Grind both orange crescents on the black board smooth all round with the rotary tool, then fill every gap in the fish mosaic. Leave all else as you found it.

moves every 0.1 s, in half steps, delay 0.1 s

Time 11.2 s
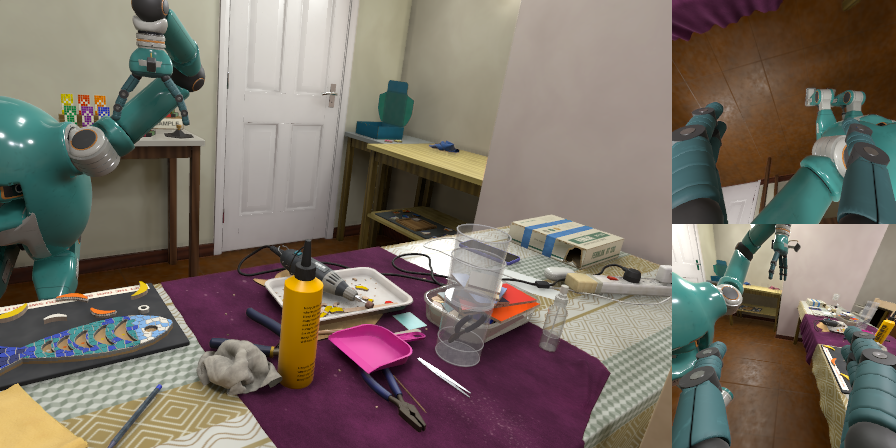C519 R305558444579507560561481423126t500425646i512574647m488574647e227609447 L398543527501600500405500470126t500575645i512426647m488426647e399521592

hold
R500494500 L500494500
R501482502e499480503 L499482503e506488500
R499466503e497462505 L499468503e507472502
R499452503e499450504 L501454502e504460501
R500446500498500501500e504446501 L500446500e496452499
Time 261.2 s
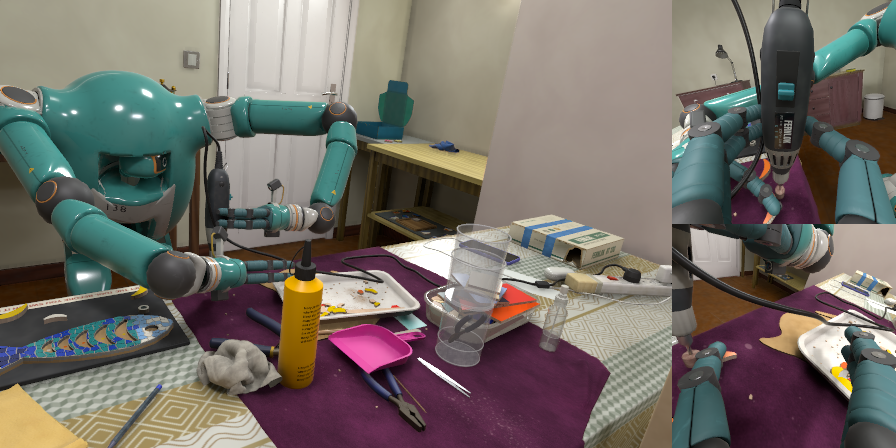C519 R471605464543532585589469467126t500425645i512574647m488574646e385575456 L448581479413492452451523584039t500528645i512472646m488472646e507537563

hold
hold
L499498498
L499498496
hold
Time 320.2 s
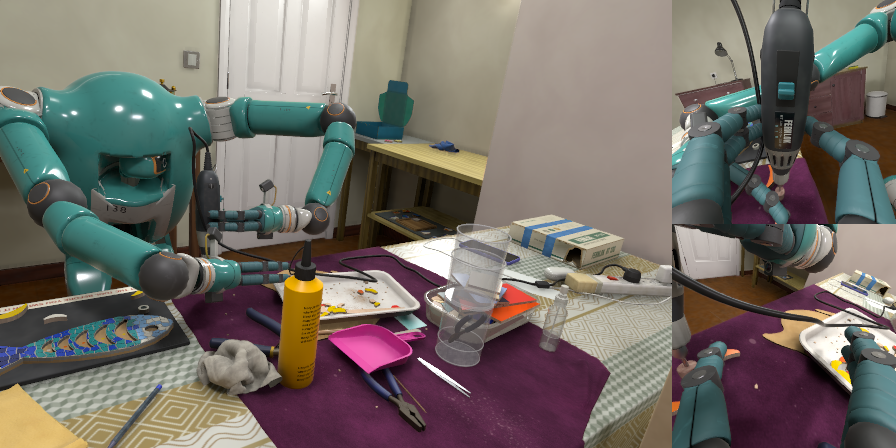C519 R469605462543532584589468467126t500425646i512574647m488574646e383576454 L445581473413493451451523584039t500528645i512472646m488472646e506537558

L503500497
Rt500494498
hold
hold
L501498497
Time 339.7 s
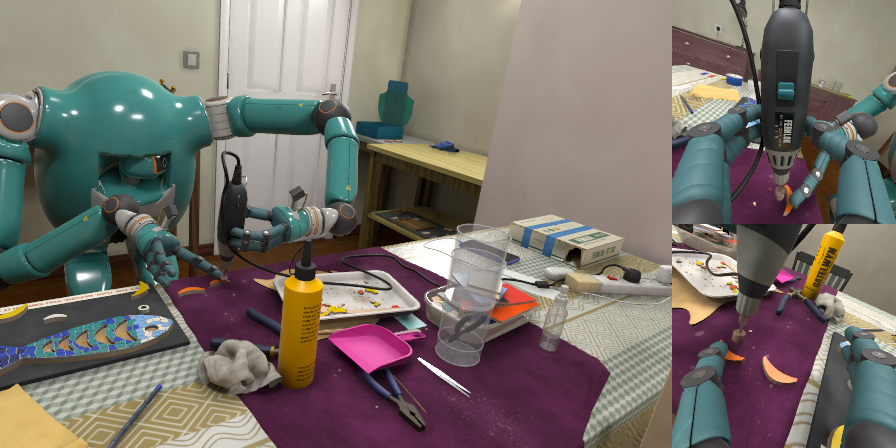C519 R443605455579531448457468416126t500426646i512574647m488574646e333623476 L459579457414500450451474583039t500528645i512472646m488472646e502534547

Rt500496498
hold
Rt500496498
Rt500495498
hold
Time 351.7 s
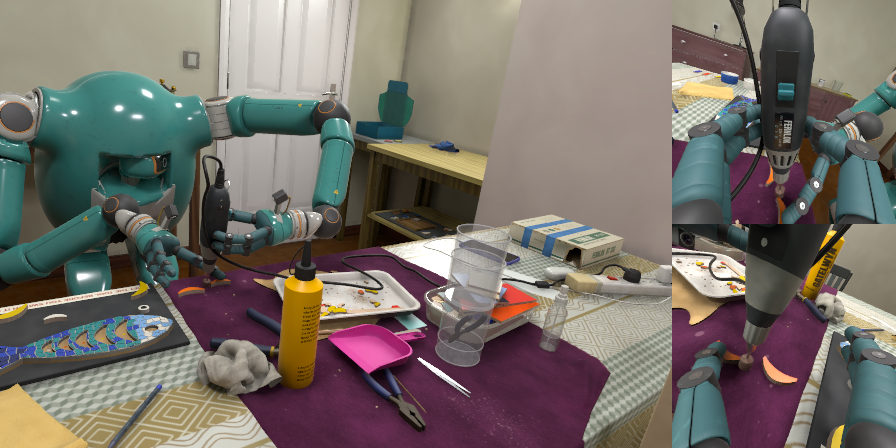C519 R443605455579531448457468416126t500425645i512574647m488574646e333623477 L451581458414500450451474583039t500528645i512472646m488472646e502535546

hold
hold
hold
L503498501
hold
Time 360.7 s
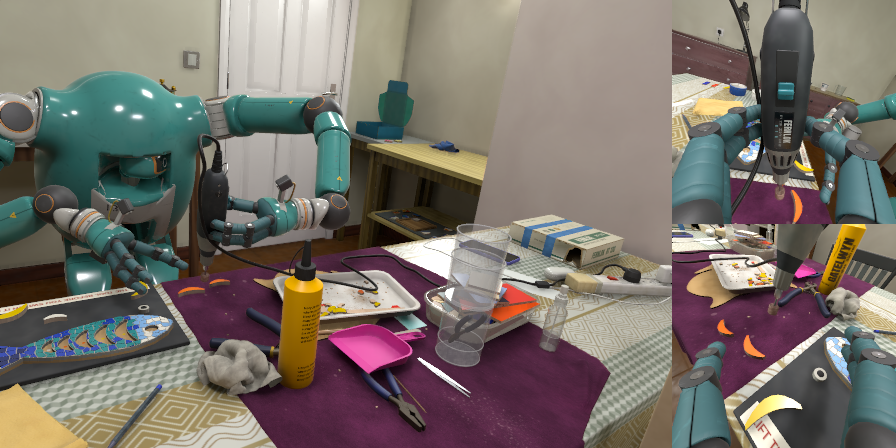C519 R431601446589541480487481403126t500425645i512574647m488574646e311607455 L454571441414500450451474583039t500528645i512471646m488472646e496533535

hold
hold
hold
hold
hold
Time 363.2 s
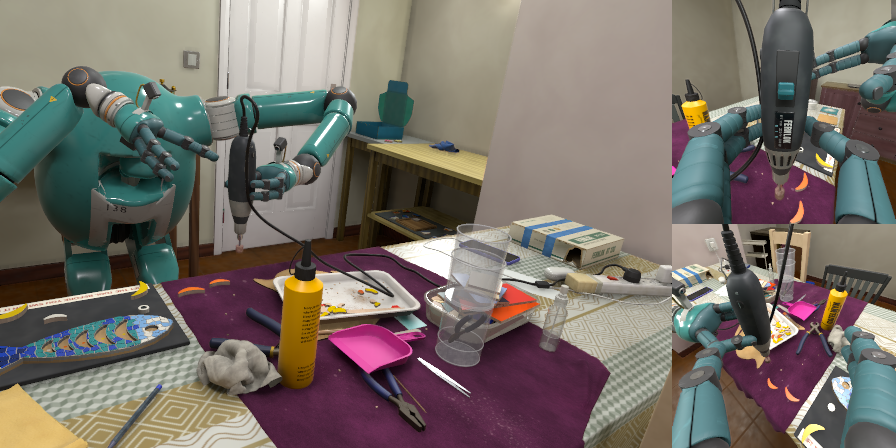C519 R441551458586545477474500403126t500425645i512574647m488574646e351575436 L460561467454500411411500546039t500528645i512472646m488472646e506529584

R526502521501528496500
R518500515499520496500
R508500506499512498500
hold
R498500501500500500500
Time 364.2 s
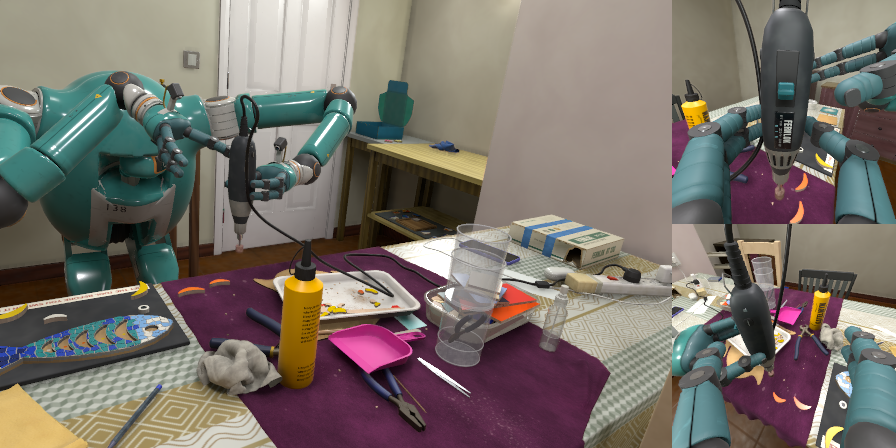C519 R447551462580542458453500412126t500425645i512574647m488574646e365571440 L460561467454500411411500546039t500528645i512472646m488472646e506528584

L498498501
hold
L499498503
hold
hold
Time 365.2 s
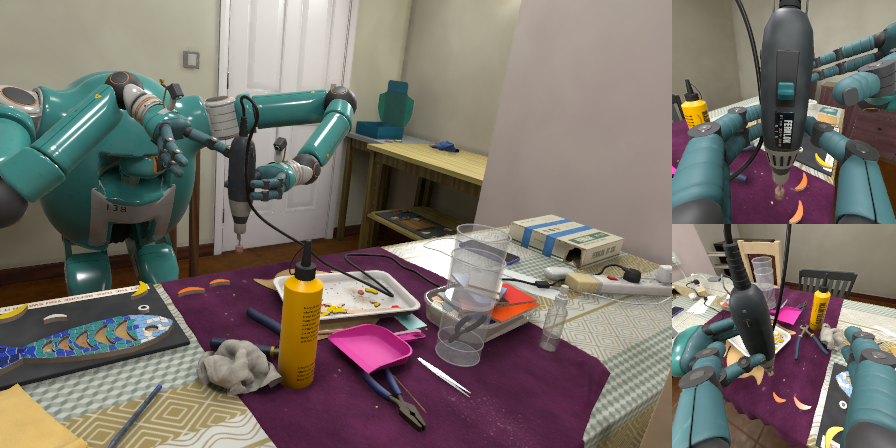C519 R447551462580542458453500412126t500425645i512574647m488574646e365571440 L460561467454500411411500546039t500528645i512472646m488472646e506528584

hold
hold
hold
hold
hold
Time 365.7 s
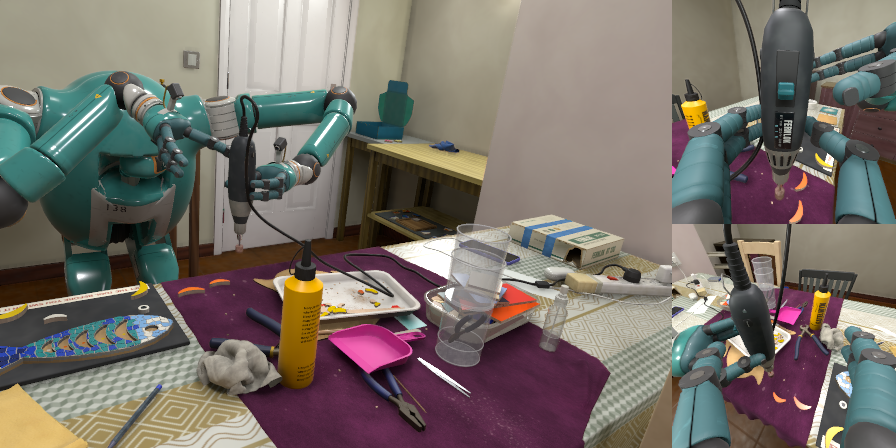C519 R447551462580542458453500412126t500425645i512574647m488574646e365571440 L460561467454500411411500546039t500528645i512472646m488472646e506528584

hold
R500500500
R506504498
R511508494
R518510490
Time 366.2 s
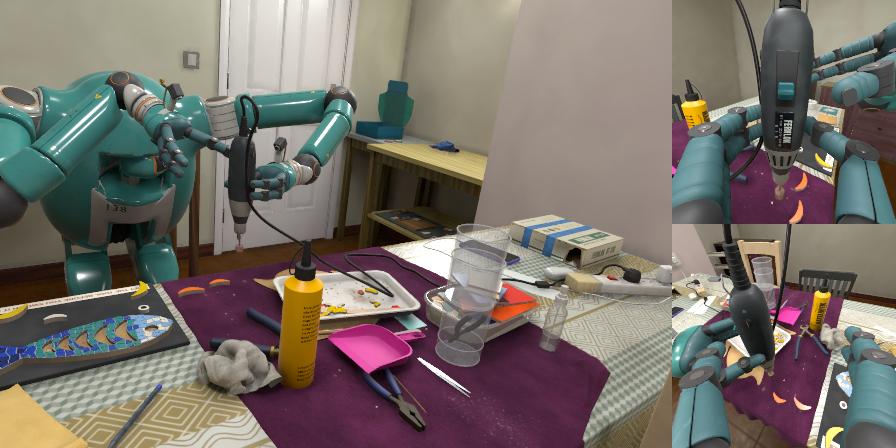C519 R447551462580542458453500412126t500425645i512574647m488574646e365571440 L460561467454500411411500546039t500528645i512472646m488472646e506528584

R523512486
R525514485
R525514487
R523512486
R517508488
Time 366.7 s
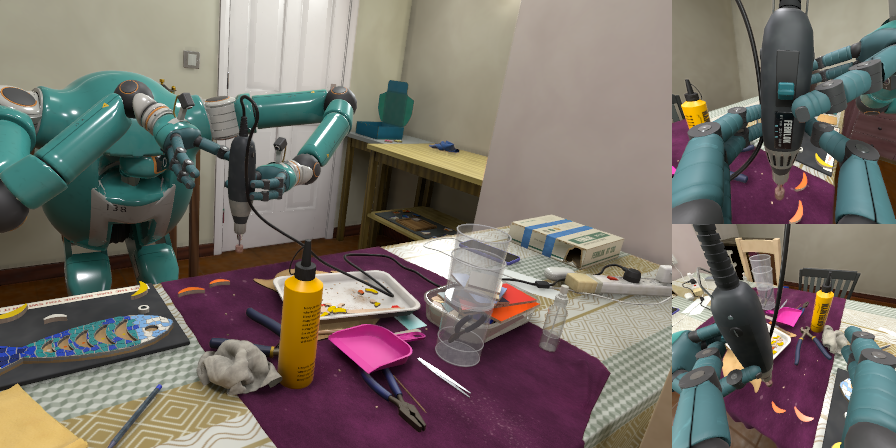C519 R453555458580543458453500412126t500425645i512574647m488574646e365574441 L460561467454500411411500546039t500528645i512472646m488472646e506528584

R508500491
R500490494
R496484495
R497482497
R499480498t500502501e504482494
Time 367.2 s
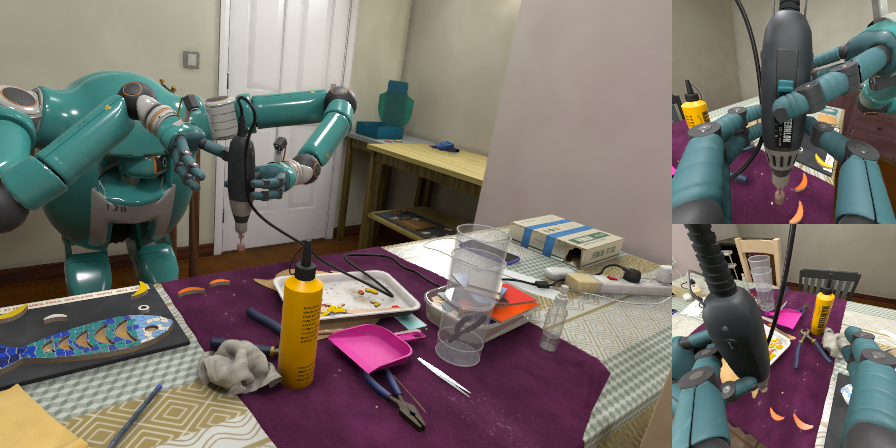C519 R455554456580543458454500411126t500424645i512574647m488574646e365573441 L460561467454500411411500546039t500528645i512471646m488472646e506528584

R500482500
R500482500
R498482501
R498486501t500503501
R500488500
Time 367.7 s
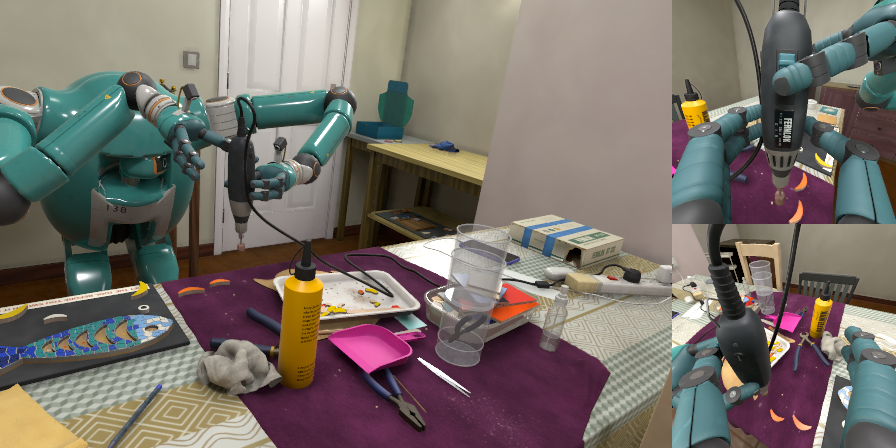C519 R455550456580542458454500411126t500424645i512574647m488574646e366570440 L460561467454500411411500546039t500528645i512471646m488472646e506529585

hold
hold
R501504502
R501508508t500503501
R491504516
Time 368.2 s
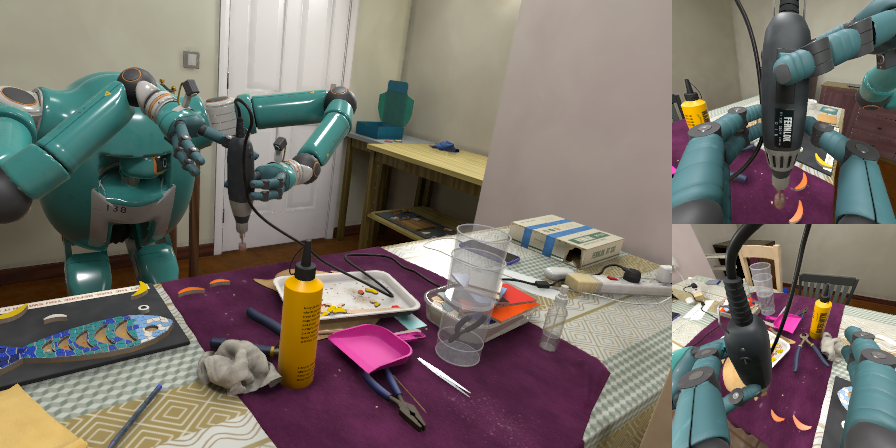C519 R455548456580542458454500411126t500424645i512574647m488574646e367569440 L460561467454500411411500546039t500528645i512471647m488472646e506529584

R478494522
R467486528
R465484528t500500501e504486499
R479490520t500499500
Rt500498499
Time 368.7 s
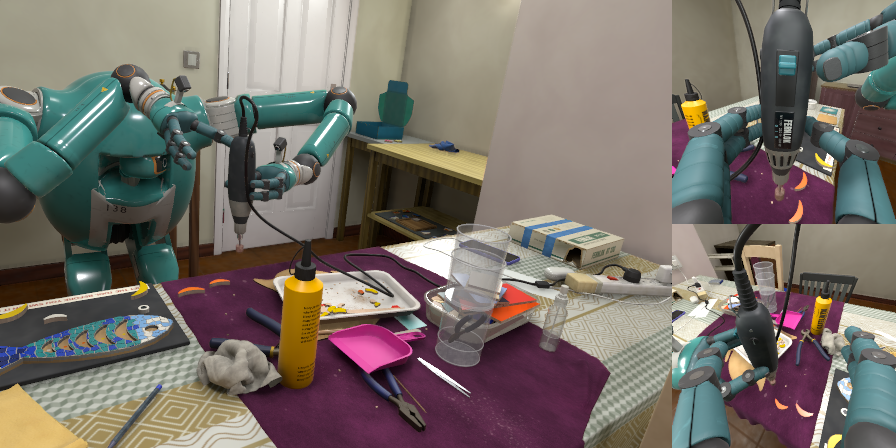C519 R450547462580542458453500412126t500427646i512574647m488574646e368568440 L460561467454500411411500546039t500528645i512471646m488472646e506529585

Rt500499499
R500500500
Rt500504500i500496500m500495500 L501494502
R495500497500496500500t500512500i500488500m500487500 L506474513500504500500
R492502494500492500500t500512500m500488500 L515452527500510500500
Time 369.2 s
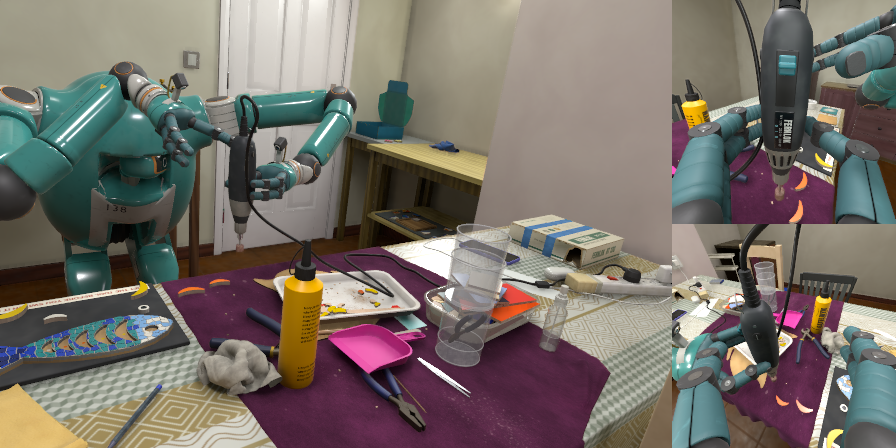C519 R449546463580542458454500411126t500428646i512571647m488571647e368568440 L461561468454500411411500546039t500528645i512471646m488472646e506528585

R487504492501488502500t500510500i500490500m500490500 L523432539500516500500
R484504491501486502500t500506500i500497500 L528422547499518498500
R484506489501484502500i500497500m500497500 L538428557501520496500
R481506487501484502500t500498500i500497500 L549440566503524491500
R481506487501482502500t500500499 L565460575505526484500
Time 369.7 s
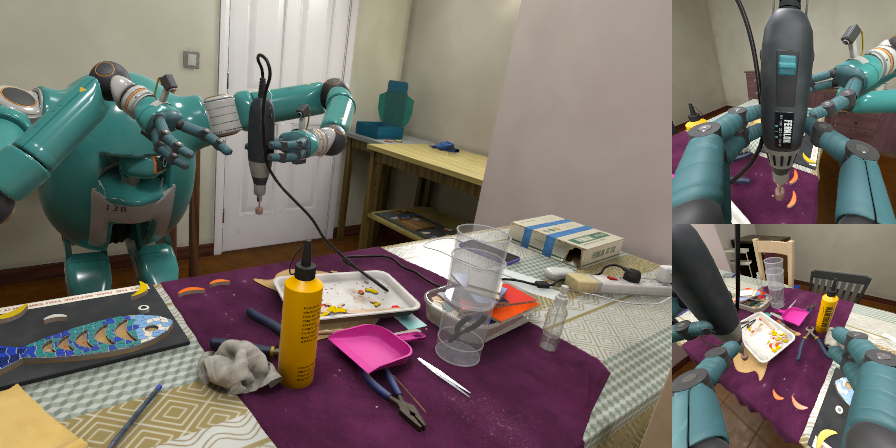C519 R445548461584544469465500406101t500441646i512560647m488558647e361571438 L469543480441502419419502559039t500528645i512471646m488472646e502524599

R480506485499482503500t500499500i500500499m500498500 L576478584507528477500
R480508484499482504500t500505500i500497500m500495500 L585492590509528472500
R480508485499482504500t500501500i500500499m500499500 L587500589509528470500
R478506484499482504500t500501500m500501500 L586504587508528468500
R477506482497484505500i500501500e457500491 L581512578508530466500
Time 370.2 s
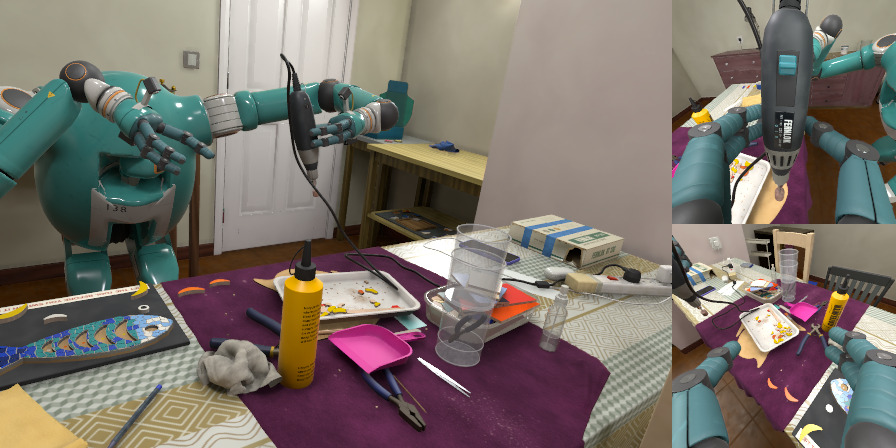C519 R440550457587546483482499402097t500442646i512557647m488555647e349575435 L490540503426524437439515578039t500528645i512471646m488472646e499525607

R475508483496484508500t500506500i500492500m500492500 L572524565507534464500e511482456
R473512482496484512500t500512500i500487500m500488500 L562538547508538461500
R469512477492484515500i500488500m500488499 L550552530509540457500
R464516474487486519500t500508499i500488493m500488492 L540572514512542454500
R460518473484486522500t500505499i500488488m500488487 L534582501511544452500
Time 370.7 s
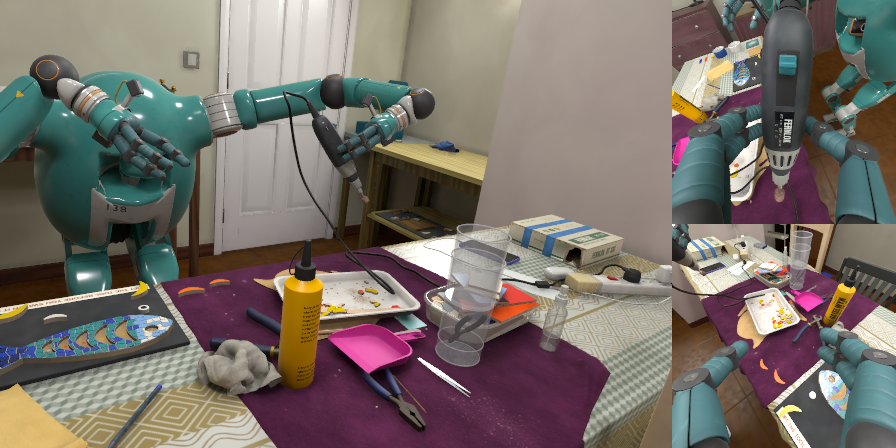C519 R433552453584553493496494400079t500451646i512547646m488546646e338574433 L507550517424552462470524592039t500528645i512471646m488472646e502521596

R459518472483486525500t500504497i500487485m500488486 L530590494511546450500e506488437
R459520472483486525500t500506493i500489490m500489491 L525594492513546449500e503488444
R460522473483486525500t500508489i500489495m500490495 L522592491513546449500
R460524473485484524500t500512487i500490499m500490499 L518588485511544452500
R461524471487484523500t500510491i500495500m500494500 L512580473510540454500
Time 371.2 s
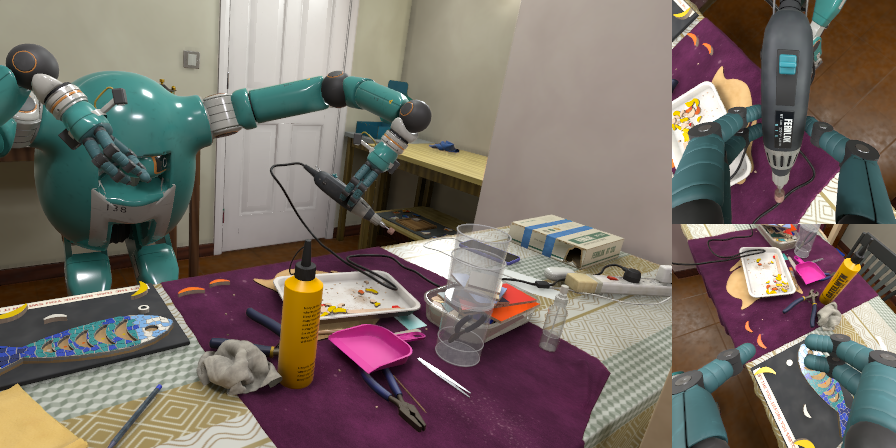C519 R421558445570571494514478403047t500462637i512527631m488526631e329568431 L517577517452588500525513596039t500528645i512471646m488472646e504519581

R461528471487482523500t500508495i500495500m500495500 L500568456509536457500
R459530472487482525500t500506499i500496500m500496500 L483554436509530463500
R459532472487482525500t500505500 L470538417509526470500
R459534472489482523500t500505500 L460524399507520477500e478490396
R461536473489480523500t500504499i500499499m500499499 L456514392503514482500e472494396
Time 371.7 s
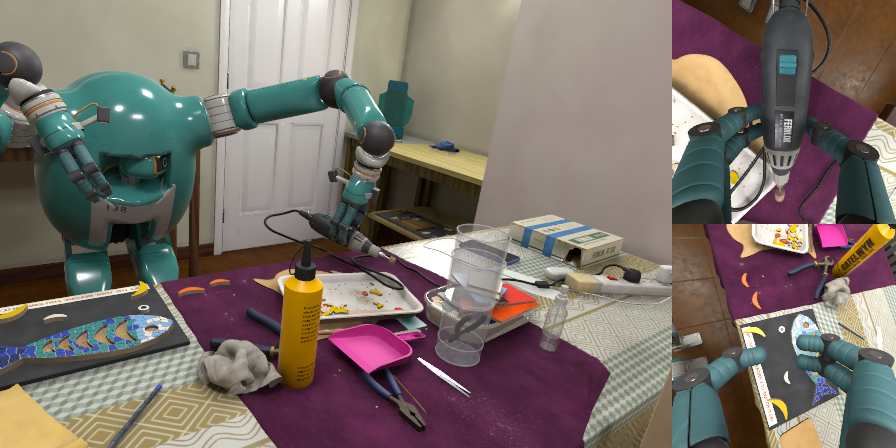C519 R410567437554584496536473411029t500474630i512520631m488519631e322564430 L514594501487598517553492584039t500528645i512471646m488472646e502518564

R461538473491480524500t500505499i500498499m500498499e471480501 L458508398500510487500e467502401
R461540473491480524500t500501500i500499500m500500499e466472501 L463504407502506493500
R461540473493480523500t500501500i500498500m500499500e473482503 L468500410
R461542473492480522500t500502500i500501500m500501500 L473502418
R462544475494480521500t500502500i500501500m500501501e478488503 L480506439
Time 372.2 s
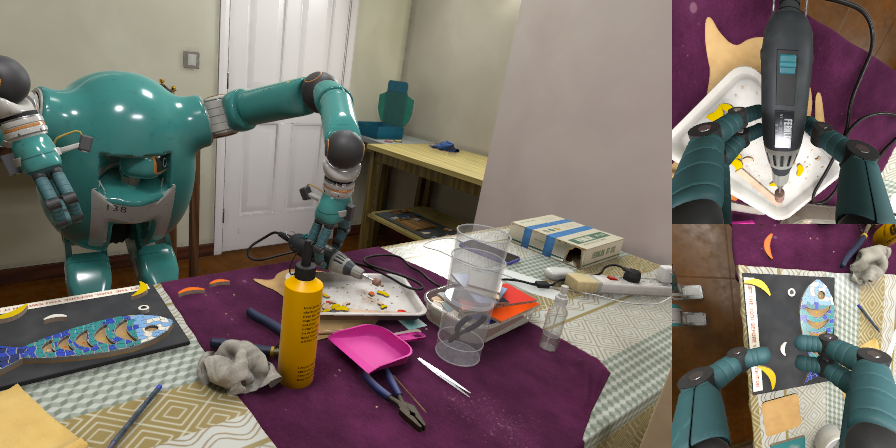C519 R399577430535594498558477422023t500478629i512518630m488518630e314560431 L504596475496598519558486581039t500528645i512471646m488472646e493519537

R463546477495480523500e475480502 L485512463
R465542476494480521500e486486503 L494518483
R464544474496480520500e491498503 L498520494
R465548476498480520500 L500516500
R465550476499480522500 L500510500
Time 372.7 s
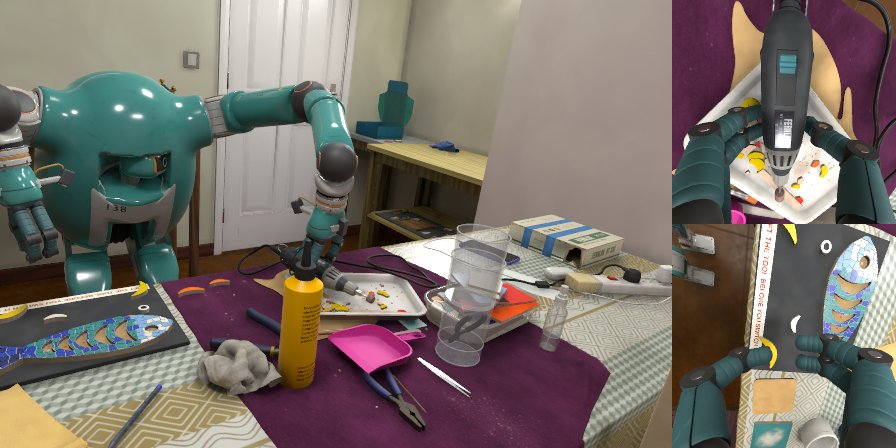C519 R388590423517599499575487435022t500480629i512519630m488519631e310557432 L501601468496598519558486581039t500528645i512471646m488472646e489525528

R466548475499480522500
R470544478497482518500e492490501
R475534483498486513500e494484500
R484524489499490509500e494490500
R492524496e498504501
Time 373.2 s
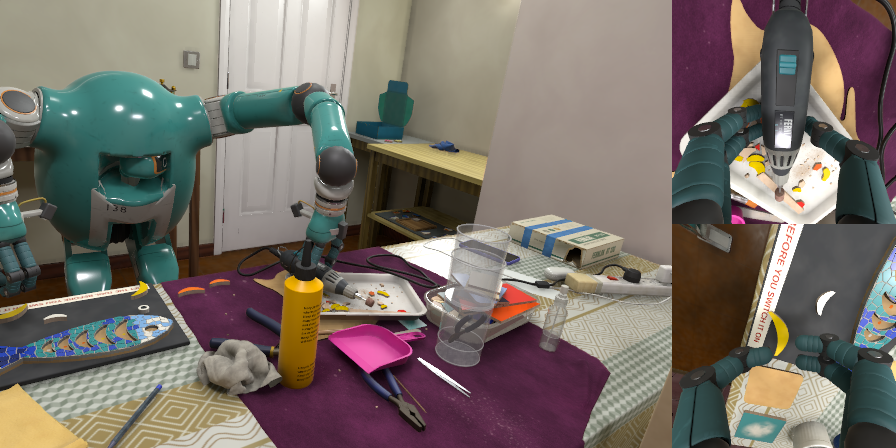C519 R380601418501600500586499449022t500480629i512519630m488519631e308557432 L501602468496598519558487581039t500528645i512471646m488472646e489525528

R497526499
R500524500
R500522500
hold
hold
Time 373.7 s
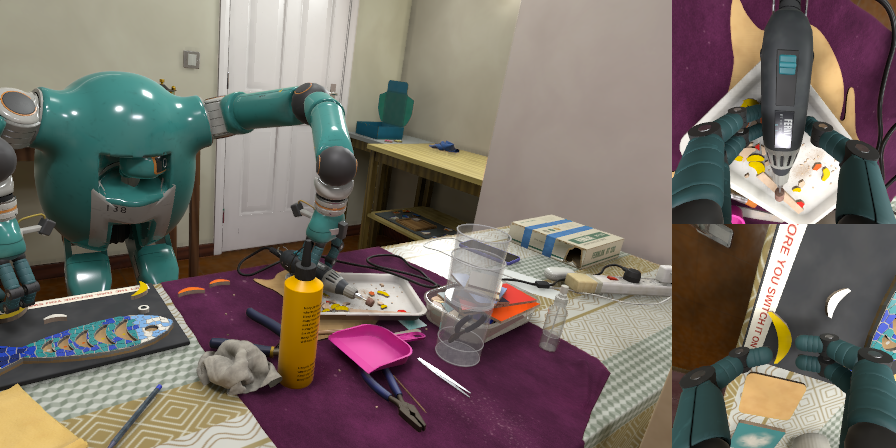C519 R379607418500600500586500450022t500480629i512519630m488519631e307559432 L501602468496598519558487581039t500528645i512471646m488472646e489526528

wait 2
R501512502500498500500
R501526504
R501528504501498502500
R501520502
R500510500500498500500
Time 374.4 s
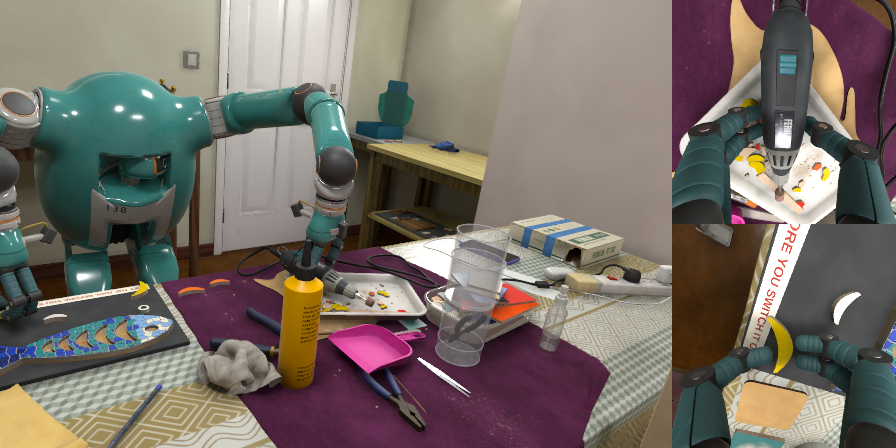C519 R380611418500600500587500451022t500480629i512519630m488519631e308561433 L501602468496598519558487581039t500528645i512471646m488472646e489526528

hold
hold
R500500500t500504500i500496500m500496500
Rt500505500i500495500m500495500
Rm500495500
Rt500503500i500495500m500495500
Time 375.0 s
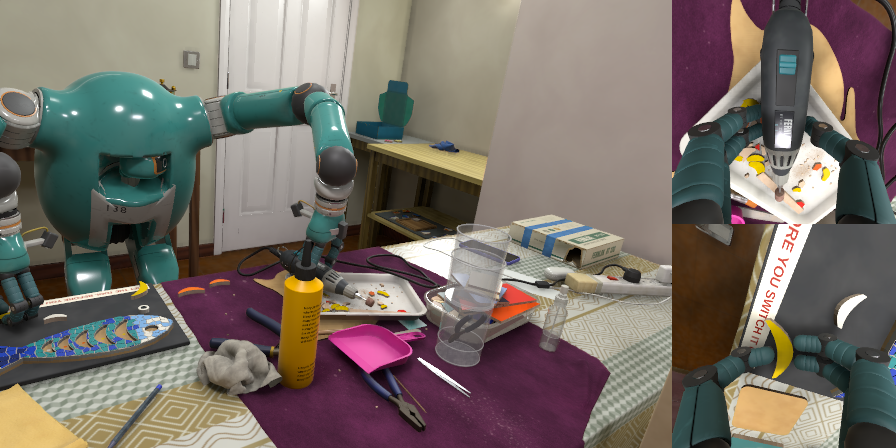C519 R380613418500600500587500451017t500483629i512516630m488516631e308562433 L501602468496598519558487581039t500528645i512471646m488472646e489526528

Rt500503500i500495500m500495500
Rt500503500i500495500m500495500
Rt500499499i500500499m500499499
Rt500501498i500499499m500498498
Rt500502498
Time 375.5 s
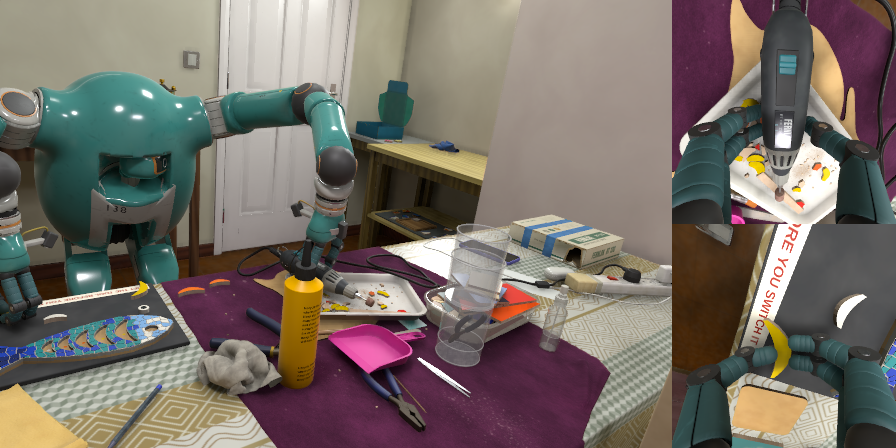C519 R380613418500600500587500451011t500484630i512512631m488512631e308562433 L501602468496598519558487581039t500528645i512471646m488472646e489526528

Rt500504498i500497499m500497499
hold
hold
R500494500t500503499 L500500500t500483495i500514497m500514497
R500488500 Lt500499500i500501500m500501500
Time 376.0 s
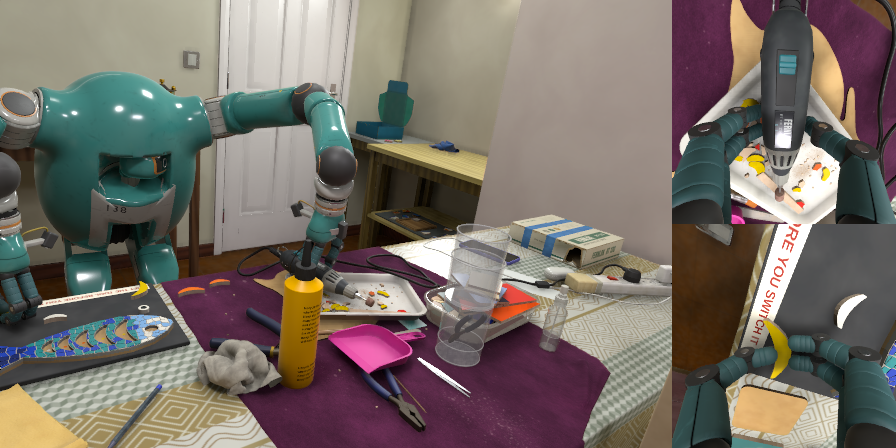C519 R380613418500600500587500451010t500485629i512512630m488512631e308562433 L501602468496598519558487581039t500528645i512471646m488472646e489526528

R502482499500504500500 Lt500502500i500499500m500499500
R508478499500512500500 Lt500503500i500498500m500498500
R528480497500536500500 Lt500503500i500497500m500497500
R551482494502562499500 Lt500507500i500492500m500492500
R563486494502576499500 Lt500512500i500488500m500488500
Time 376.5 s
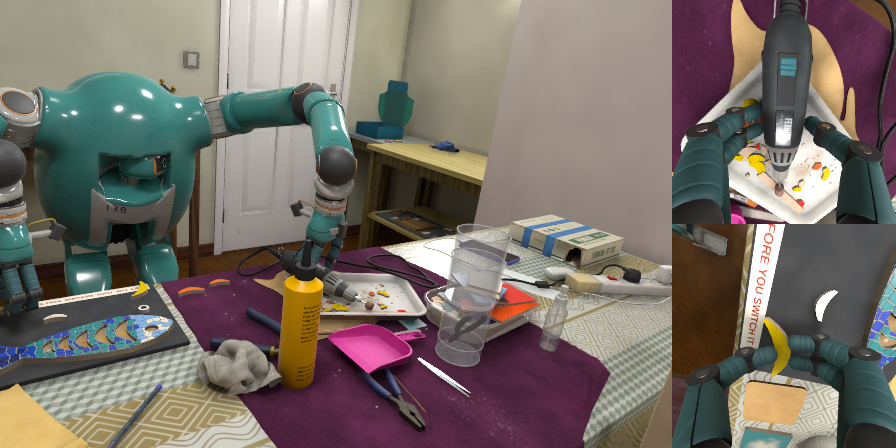C519 R384608417500600500577500436010t500485629i512512631m488512631e311561432 L501602468496598519558487581046t500532645i512468647m488469647e489526528

R567488492499582498500e568502490 Lt500511500
R567490492499584498500e565486491
R567490492500584500500e566486495
R567494492500584500500e567496499
R567498492499584498500 L500500500
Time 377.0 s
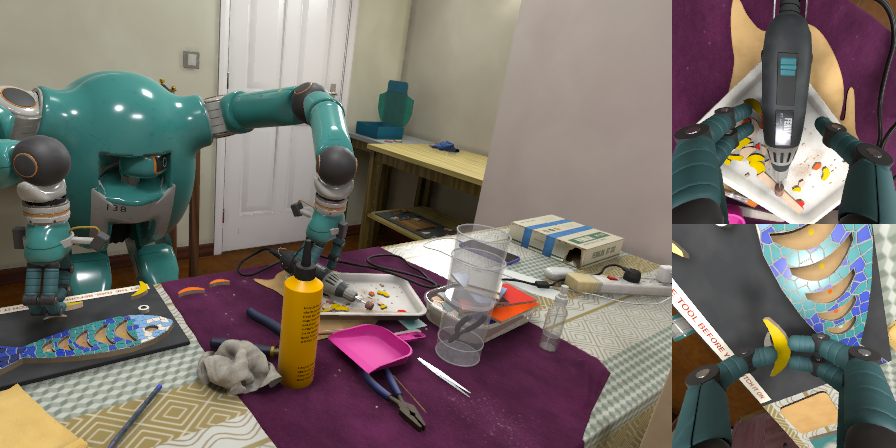C519 R402605415499600500511500401010t500485629i512512631m488512631e329560429 L501602468496598519558487581069t500544645i512457647m488458647e489525528

R565500493499582498500 L500490500
R567502492499584498500 L501476497
R567506492499584498500 L502464493
R565506491499582498500 L499454492
R552506493499566498500 L494448496
